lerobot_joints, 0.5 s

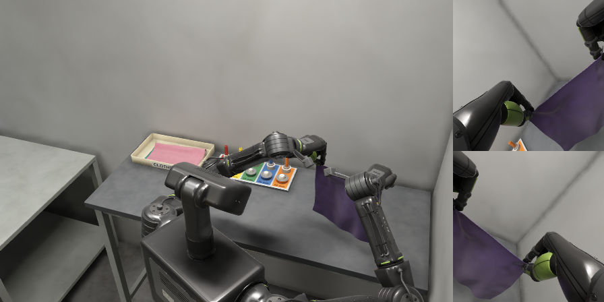R joints 77 31 -44 105 38 -88 42, 591 -125 301, 41 7 -91, 90 14 41, 0, tips 12 36 124, 17 47 124, 7 45 63, -11 43 56, -22 42 51. L joints 78 23 -48 104 32 -93 47, 587 73 301, 42 -5 -91, -90 11 -42, 0, tips 10 -42 124, 17 -50 125, 7 -45 62, -10 -43 56, -22 -42 51. Torso joints 391. Base. Camera -400 -605 1172, 53 62 -57, 74 -67 -5
{"right_j1.pos": 76.6, "right_j2.pos": 30.7, "right_j3.pos": -44.3, "right_j4.pos": 104.8, "right_j5.pos": 38.2, "right_j6.pos": -87.9, "right_j7.pos": 41.5, "right_grip.pos": 0, "right_thumb_x.pos": 12.3, "right_thumb_y.pos": 36.3, "right_thumb_z.pos": 124.3, "right_index_x.pos": 17.2, "right_index_y.pos": 47.5, "right_index_z.pos": 124.4, "right_middle_x.pos": 6.7, "right_middle_y.pos": 44.7, "right_middle_z.pos": 63.0, "right_ring_x.pos": -10.5, "right_ring_y.pos": 43.2, "right_ring_z.pos": 55.7, "right_little_x.pos": -22.0, "right_little_y.pos": 41.7, "right_little_z.pos": 51.0, "left_j1.pos": 78.4, "left_j2.pos": 22.6, "left_j3.pos": -48.0, "left_j4.pos": 103.7, "left_j5.pos": 31.5, "left_j6.pos": -92.6, "left_j7.pos": 46.8, "left_grip.pos": 0, "left_thumb_x.pos": 9.5, "left_thumb_y.pos": -42.4, "left_thumb_z.pos": 124.0, "left_index_x.pos": 16.8, "left_index_y.pos": -49.8, "left_index_z.pos": 125.1, "left_middle_x.pos": 6.6, "left_middle_y.pos": -45.3, "left_middle_z.pos": 62.3, "left_ring_x.pos": -10.0, "left_ring_y.pos": -43.2, "left_ring_z.pos": 56.3, "left_little_x.pos": -22.2, "left_little_y.pos": -41.8, "left_little_z.pos": 51.3, "t1.pos": 391.3, "forward.pos": 0.0, "left.pos": 0.0, "turn_left.pos": 0.0}

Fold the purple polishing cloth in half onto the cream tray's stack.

{"right_j1.pos": 78.0, "right_j2.pos": 29.0, "right_j3.pos": -44.7, "right_j4.pos": 106.4, "right_j5.pos": 38.0, "right_j6.pos": -91.1, "right_j7.pos": 43.5, "right_grip.pos": 1, "right_thumb_x.pos": 17.1, "right_thumb_y.pos": 52.0, "right_thumb_z.pos": 119.2, "right_index_x.pos": 20.1, "right_index_y.pos": 33.3, "right_index_z.pos": 118.7, "right_middle_x.pos": 6.7, "right_middle_y.pos": 44.7, "right_middle_z.pos": 62.9, "right_ring_x.pos": -10.7, "right_ring_y.pos": 43.6, "right_ring_z.pos": 55.4, "right_little_x.pos": -21.6, "right_little_y.pos": 41.7, "right_little_z.pos": 51.0, "left_j1.pos": 78.5, "left_j2.pos": 24.7, "left_j3.pos": -46.2, "left_j4.pos": 106.2, "left_j5.pos": 33.5, "left_j6.pos": -94.3, "left_j7.pos": 46.2, "left_grip.pos": 0, "left_thumb_x.pos": 16.3, "left_thumb_y.pos": -56.9, "left_thumb_z.pos": 118.8, "left_index_x.pos": 19.3, "left_index_y.pos": -34.2, "left_index_z.pos": 118.4, "left_middle_x.pos": 6.6, "left_middle_y.pos": -45.3, "left_middle_z.pos": 62.3, "left_ring_x.pos": -10.1, "left_ring_y.pos": -43.4, "left_ring_z.pos": 56.5, "left_little_x.pos": -21.8, "left_little_y.pos": -41.9, "left_little_z.pos": 51.4, "t1.pos": 391.3, "forward.pos": -0.1, "left.pos": 0.0, "turn_left.pos": 0.0}
